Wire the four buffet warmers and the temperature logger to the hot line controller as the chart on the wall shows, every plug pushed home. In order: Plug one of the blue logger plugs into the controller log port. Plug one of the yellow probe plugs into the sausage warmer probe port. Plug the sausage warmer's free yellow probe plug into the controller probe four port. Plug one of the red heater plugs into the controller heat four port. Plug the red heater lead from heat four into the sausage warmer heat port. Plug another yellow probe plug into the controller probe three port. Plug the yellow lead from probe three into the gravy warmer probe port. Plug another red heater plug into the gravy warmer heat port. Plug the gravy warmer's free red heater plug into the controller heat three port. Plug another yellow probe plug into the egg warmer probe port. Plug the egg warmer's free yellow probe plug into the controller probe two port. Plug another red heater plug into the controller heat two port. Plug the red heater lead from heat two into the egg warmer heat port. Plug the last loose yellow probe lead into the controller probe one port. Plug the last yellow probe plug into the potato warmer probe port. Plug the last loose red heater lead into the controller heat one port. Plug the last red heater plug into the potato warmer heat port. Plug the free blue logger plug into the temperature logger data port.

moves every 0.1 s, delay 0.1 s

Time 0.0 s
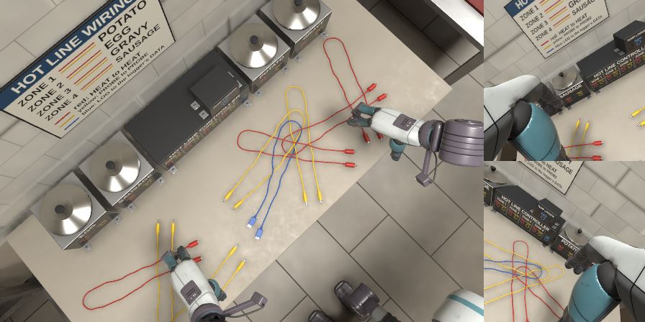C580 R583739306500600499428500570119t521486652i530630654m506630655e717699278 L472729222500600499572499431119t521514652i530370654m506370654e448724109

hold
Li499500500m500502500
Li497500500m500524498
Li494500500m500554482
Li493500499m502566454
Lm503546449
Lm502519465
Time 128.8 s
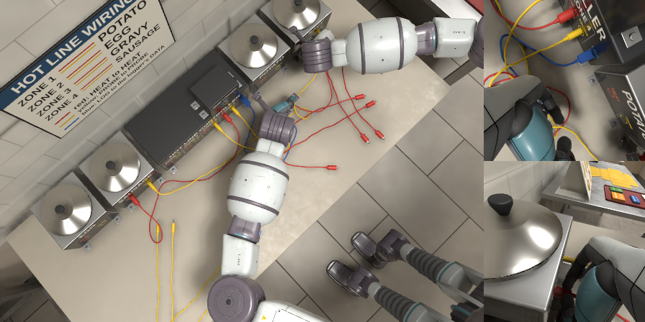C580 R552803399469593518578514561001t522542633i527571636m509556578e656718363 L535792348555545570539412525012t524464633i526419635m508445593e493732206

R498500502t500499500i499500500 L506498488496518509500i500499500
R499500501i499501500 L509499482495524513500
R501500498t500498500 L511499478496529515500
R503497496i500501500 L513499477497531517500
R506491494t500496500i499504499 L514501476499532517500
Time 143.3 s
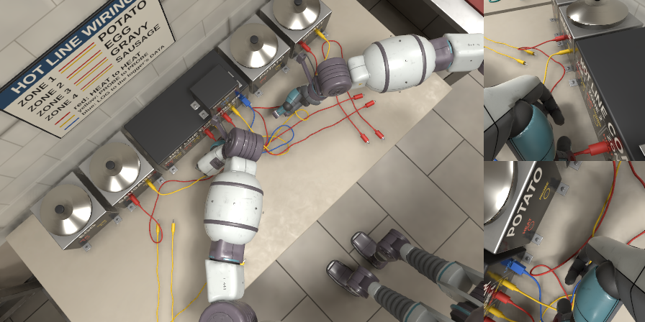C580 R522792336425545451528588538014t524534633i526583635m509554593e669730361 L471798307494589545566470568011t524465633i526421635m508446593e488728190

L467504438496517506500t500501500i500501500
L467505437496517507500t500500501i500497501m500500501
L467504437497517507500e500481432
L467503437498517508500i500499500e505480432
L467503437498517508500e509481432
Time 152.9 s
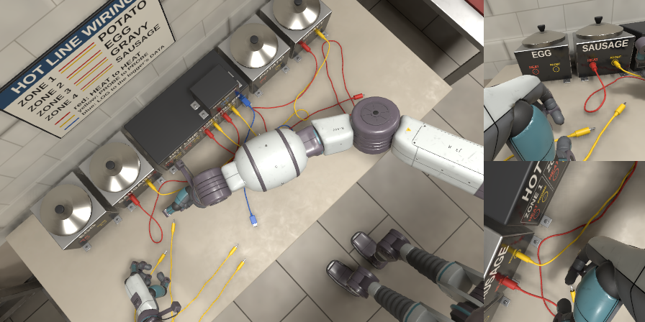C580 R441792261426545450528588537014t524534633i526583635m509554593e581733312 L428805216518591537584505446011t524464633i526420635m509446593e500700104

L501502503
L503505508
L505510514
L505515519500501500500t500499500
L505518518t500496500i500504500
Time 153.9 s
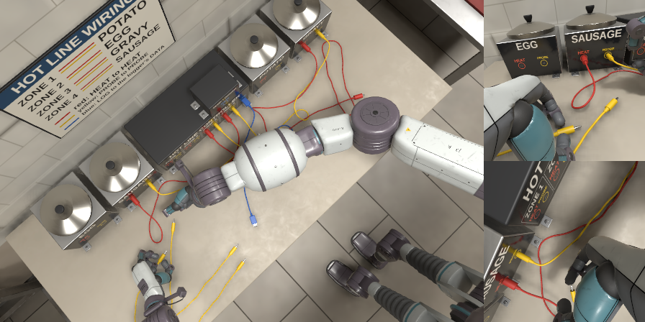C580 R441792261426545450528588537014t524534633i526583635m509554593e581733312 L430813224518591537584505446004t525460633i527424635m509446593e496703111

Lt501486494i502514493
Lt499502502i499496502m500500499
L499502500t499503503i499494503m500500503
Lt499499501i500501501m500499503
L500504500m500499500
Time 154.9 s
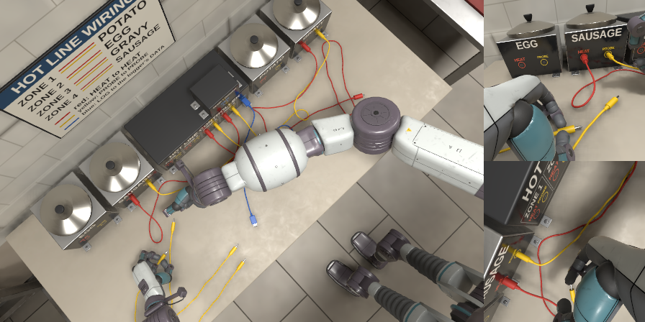C580 R441792261426545450528588537014t524534633i526583635m509554593e581733312 L430814224518591537584505446000t526456632i527429635m509445588e496704111

L500504500t499497500i500503499
L500500500m500500499
L500495500t500496499i501504498
L498486501500498500500t500495499i501505498
L496475502499494499500m500500499
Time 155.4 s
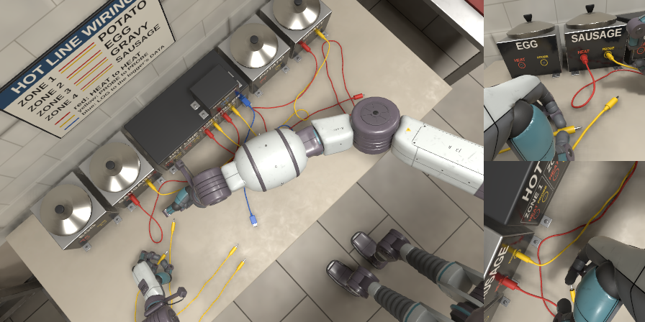C580 R441792261426545450529588537014t524534633i526583635m509554593e581733312 L430813224518591536584505446000t525456632i527430635m509445587e496703111

L492467504498489497500t500495498m500500498
L488463505497482495500t500494497i501506497m500500497
L483464507497477494500i501507497
L479469508496474493500t500493497
L478476509496473492500t500492497i501508497
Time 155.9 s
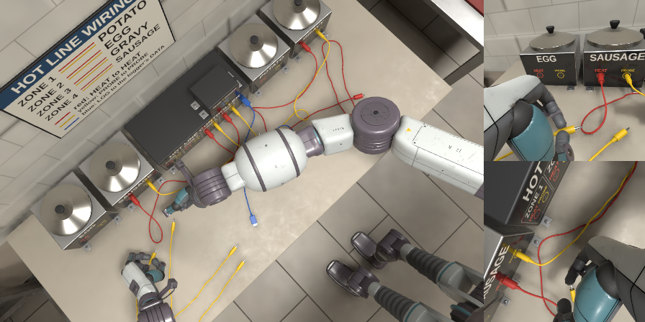C580 R441792261426545450528588537014t524534633i526583635m509554593e581733312 L425798226515591537594498467000t525455633i527430635m509445584e498700108

L479482509497472492500i502508496
L479488508498472492500t501491496i502509495
L480494509499472491500t501490495i502510494
L479500509499472491500t501489495i502511494
L480507509500472491500
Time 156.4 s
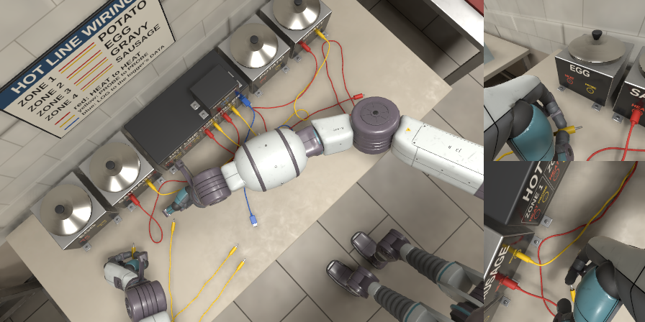C580 R441792261426545450528588537014t524534633i526583635m509554593e581733312 L414789230510591541597483515000t525455633i527430636m509445584e492700117

L480513509501473492500
L480521509502473492500t501488494i501512493m500500499
L480526510502476493500
L481526513501481494500t502487493i503513492m500500498
L482521515501488497500e491509535
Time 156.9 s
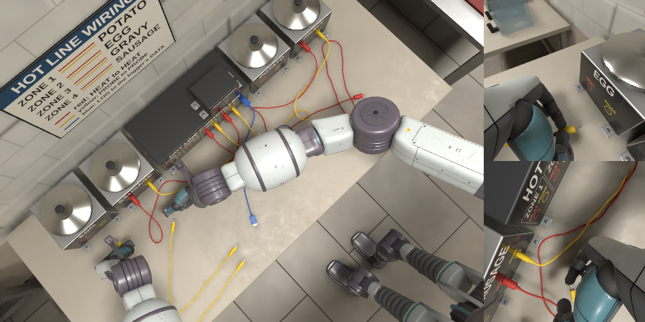C580 R441792261426545450528588537014t524534633i526583635m509554593e581733312 L403796235503589546577468555000t525455633i527430636m509445583e486705134

L487514513500494499500
L492506508500498500500t501485493i501515492
L497501504
Lt502484492i501516491m500499499
hold
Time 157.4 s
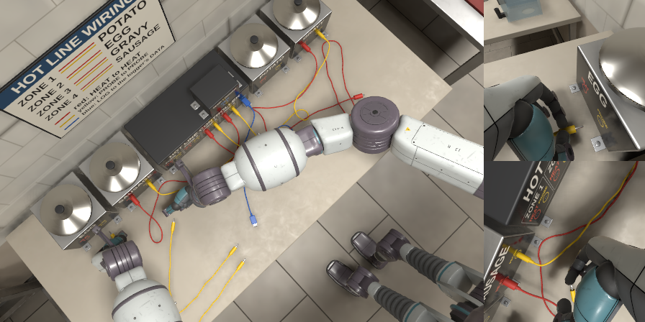C580 R441792261426545450528588537014t524534633i526583635m509554593e581733313 L397802240501588547569465563000t525454634i530430636m509445582e484708145

Lt503483490i503516489m500499498
hold
hold
L497501503t503482490i504518489m500500499
R500500500 L495502507
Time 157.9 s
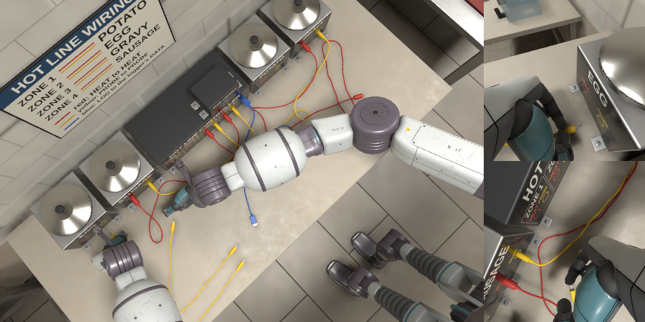C580 R441792261426545450528588537014t524534633i526583635m509554593e581733313 L397803240500588547569466563000t525454634i527430636m509444580e484708146

L492503512
L490503514500501501500
L489502513
L490501511
L492499508500499500500
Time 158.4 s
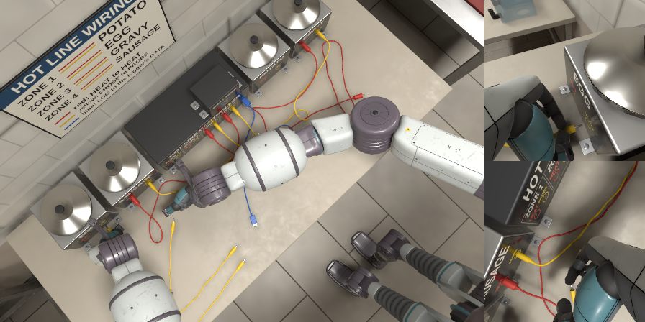C580 R441792261426545450529588537014t524534633i526583635m509554593e581733313 L393804246501588547570466563000t525454634i527430636m509444579e483710153

L494499507
L496499505500498500500
L496499504500497501500
L497500504500496501500
L497499504500497500500
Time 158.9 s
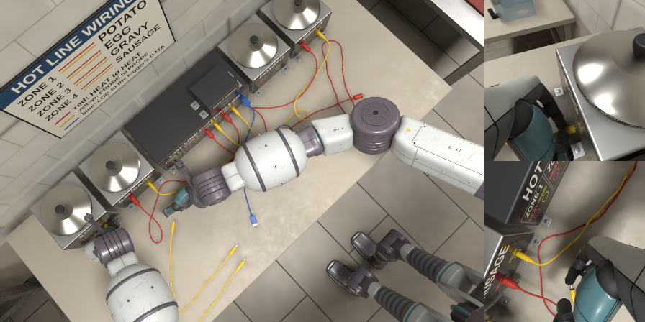C580 R441792261426545450528588537014t524534633i526583635m509554593e581733313 L390803248499588547568466565000t524454634i527430636m509444579e482711158

L496499505500497500500
L496499505500497500500
L495500506
L495499506500498500500
L494500506
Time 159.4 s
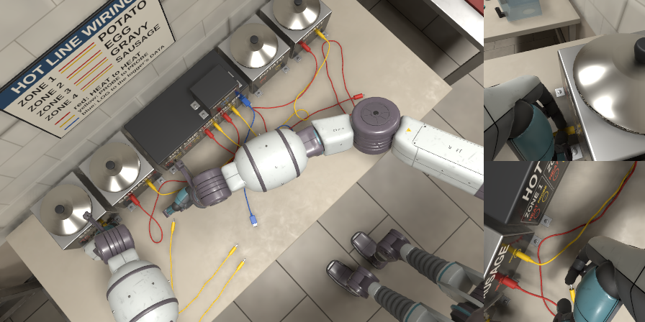C580 R441792261426545450528588537014t524534633i526583635m509554593e581733312 L390803249497588547565466568000t523454634i527430637m509444579e482711159

L494500506500498500500
L495500505
L496499505
hold
hold
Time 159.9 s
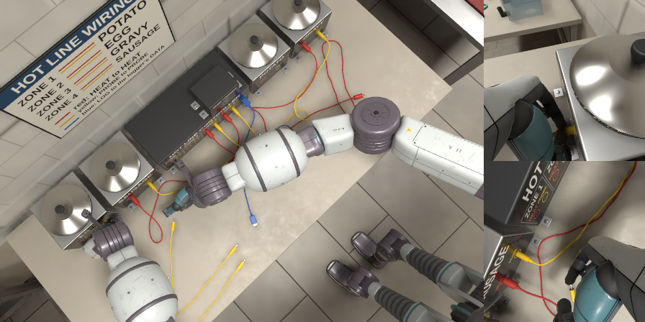C580 R441792261426545450528588537014t524534633i526583635m509554593e581733313 L389803250496588547564466569000t522454633i527430637m509444579e482712162

hold
R507500509 Lt504486493i503514492
R517498518 L496500504t501495498i501505498
R532495533 L498500503t500501500i500499500
R544493543 L500500502
R551494550 L502500499t502501500i500499500
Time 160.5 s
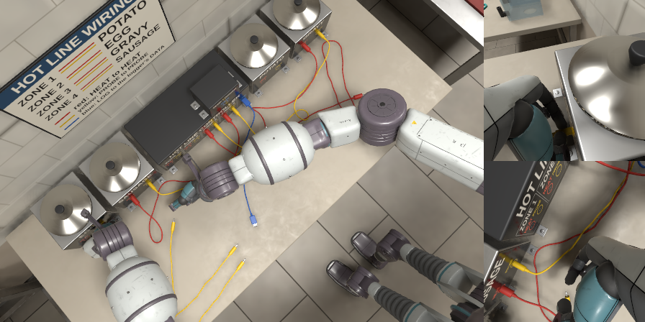C580 R448790267425545451528588537014t524534633i526583635m509554593e587733321 L389803250496588547564466569000t520454633i527430637m509444579e482712162

R554495550 L503498497t501502500i500499500
R554496550 L504491492t500504500i499497500
R554498550 L507483488500501500500t501506500i499492499m500501504
R555499550 L517476486499507503500t502509500i499490498m500500507
R555501550e560494533 L531475488497515505500t502506500i499493499m500500507
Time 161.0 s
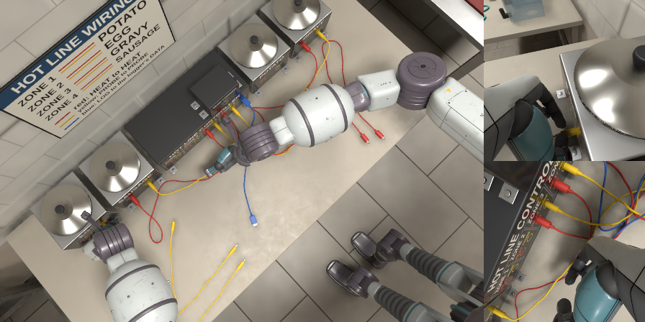C580 R474788293425545451529588537014t524534633i526583635m509554593e615733344 L390800248496588547564467569004t522459633i526425637m509444580e482710157

R555501551 L546479490495524509500t501503500i500498500m500500507
R554503551 L557487493494530511500m500501506
R553505550 L564500494495533513500i500501500m500501505e515490447
R550507547 L564510494496534514500
R539507536 L563522494498534514500
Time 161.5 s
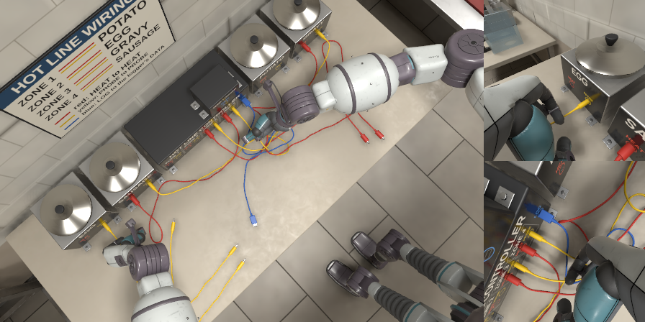C580 R502789318425545451529588537014t524534633i526583635m509554593e646731357 L414792243498591540591485539012t524465633i526419636m509446591e487703132

R526505525 L559529494500532513500
R512502512 L546529495502525509500
L530523496502517506500
R499501500501500500500 L514513499502509502500
L505506499
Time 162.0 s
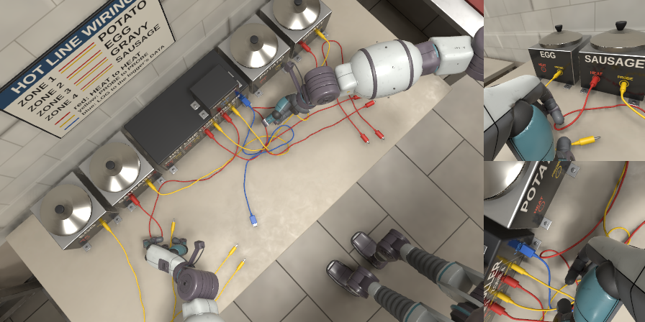C580 R514791329426545450528589537014t524534633i526583635m509554593e660730360 L439803240498592540600505494012t524465633i526419636m509446592e494705116

L501501500
L501501500500500500500
hold
hold
L499503505500501500500
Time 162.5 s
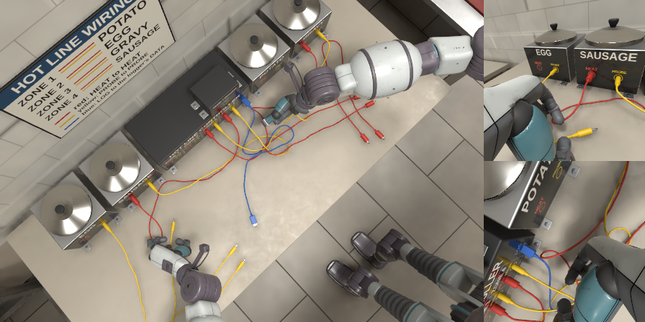C580 R514792329425545451528588538014t524534633i526583635m509554593e659730360 L441804240499591541599505491012t524465633i526419636m509446592e494706115

L498507511
L498513519500502500500
L497517522500502500500t500499500i500502500
L498519518500502500500t501496500i501505500
L498518510500501500500i501505500e495506515
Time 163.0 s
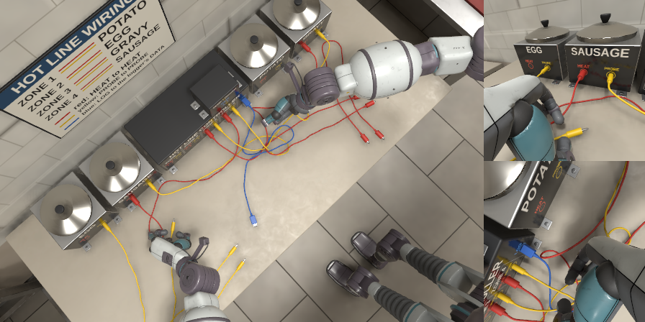C580 R514792329425545451528588538014t524534633i526583635m509554593e659730360 L440809246500591541599505488011t524464633i526420636m509446592e492709121

L499513503t500497500
L500507501t500498500
L501507499t500498500i500501500
Lt499502500i500502499
Lt499498499i501507497m500500498
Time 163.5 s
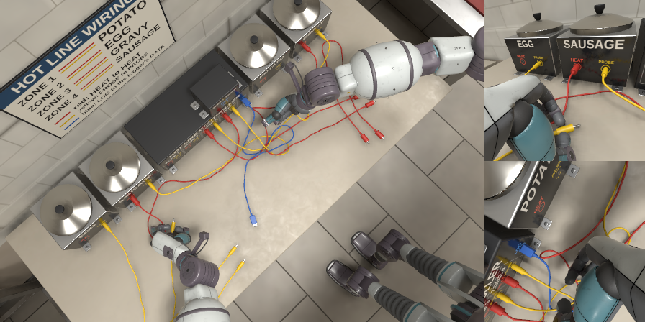C580 R514791329425545451528588538014t524534633i526583635m509554593e659730360 L440814249501591541599505487003t526458632i527424636m509446592e490711125

Lt500494498i502510495m500501496
Lt500493499i502509497
Lt500490498i502510496m500500496
Lt500485495i502514493m500500496
Lt501485494i502515492m500500496
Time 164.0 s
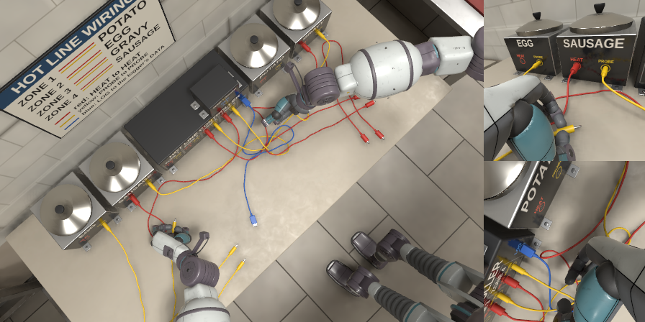C580 R514791329425545451528588538014t524534633i526583635m509554593e659730360 L440814249501591541599505487000t526456631i528430634m509446588e490711125

L498505499t501484493i503516491m500500496
Lm500500496
Li502516491m500500496
L499505499m500499497
L499503499
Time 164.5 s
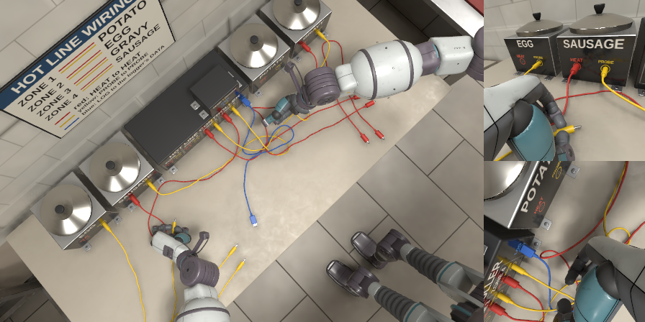C580 R514791329425545451528588538014t524534633i526583635m509554593e659730360 L440814249501591541599505487000t525456631i528431634m509446581e490711125

L499499499
L499493499t501483492i502517490m500499499
L501483502500499500500
L505472507500497499500t501486494i502514492m500499499
L510463515499494497500t500490496i501511495m500499498
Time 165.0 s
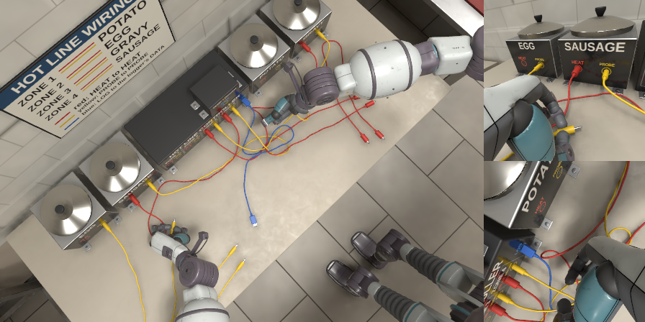C580 R514792329425545451528588538014t524534633i526583635m509554593e659729360 L440810249500591541599505488000t525456632i528431635m509444579e491709124

L514456524499490495500t500491496i501510495
L519455532499486493500t501489495i502511494m500500499e489488523
L524459537499484492500t501487494i502513493m500500501e486489534
L527465542499482491500t502485492i503515491e484492545
L530472547499480490500t502484492i503516490
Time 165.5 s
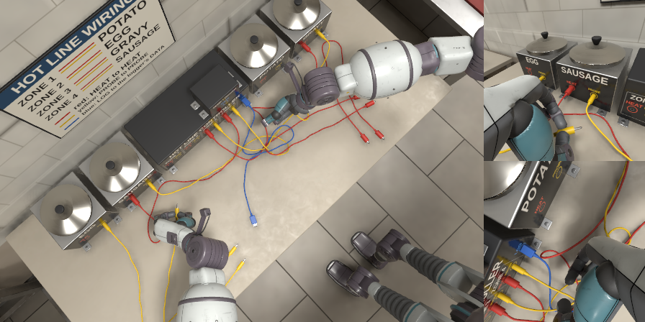C580 R514792329425545451528588538014t524534633i526583635m509554593e659730360 L449789263501591541599495510000t524456633i527431636m509444578e485704136

L532483550499478489500t503482490i504518488
L533494552500477489500t502482490
L532507551501478489500
L531518549502479490500e498516565
L528529543503481491500e502520559
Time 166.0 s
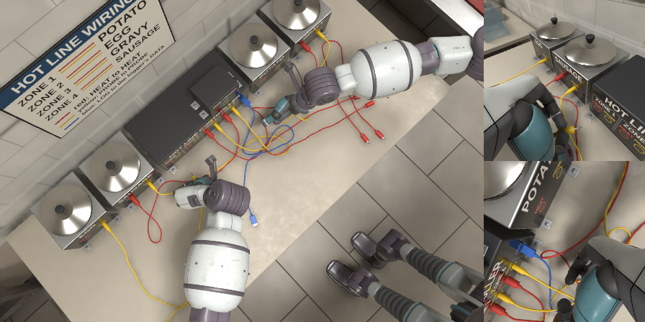C580 R514792329425545451528588538014t524534633i526583635m509554593e659730360 L463784285502591542588478542000t524455633i527431636m509444578e481707161

L523536538503483493500
L514537532502487495500
L505531528502491497500
L497520521501495498500
L494511513501498499500
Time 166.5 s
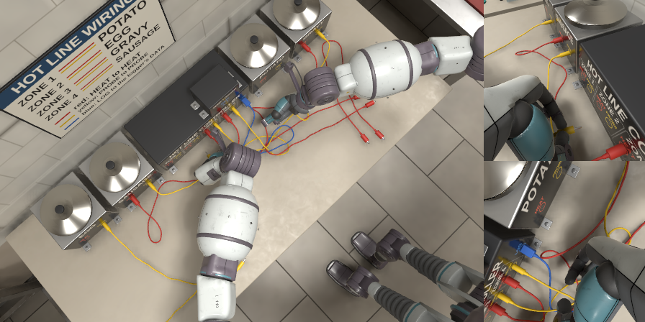C580 R514791329425545451528588538014t524534633i526583635m509554593e659730360 L473800304500589546571467563000t524455633i527431636m509444578e484718186

L495503507
L498501502
Lt502486493i503514491
Lt501490495i502511494m500500499
Lt501492496i502509495
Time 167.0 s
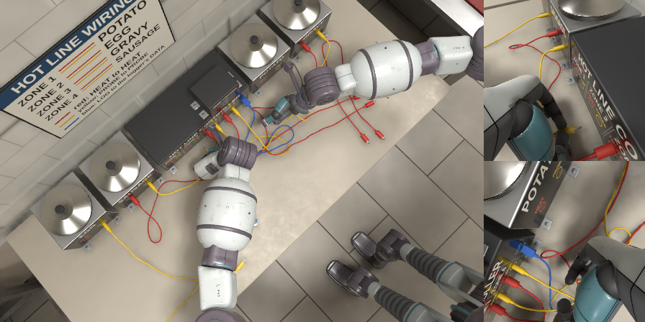C580 R514791329425545451528588538014t524534633i526583635m509554593e659730360 L471802308501588547569466564000t524455633i527431636m509444578e485720190

L498501502
L496502504501499501500
L493503508501498502500
L491504511501497502500
L490503512501497501500
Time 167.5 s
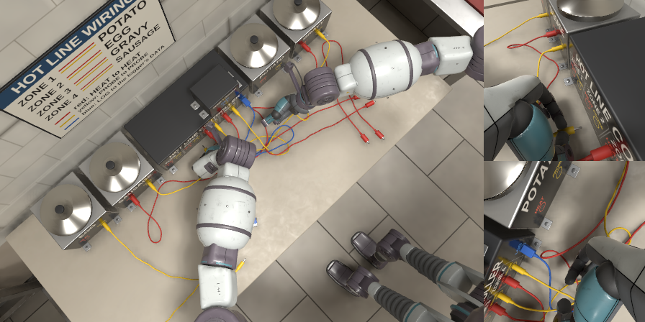C580 R514792329425545451528588538014t524534633i526583635m509554593e659730360 L469803309499588548569466564000t524456633i528431636m509444577e485720191

L490502511
L491500509
L493499508m500501501
L495499505501499501500
L496499505501498501500t502491496i502510494
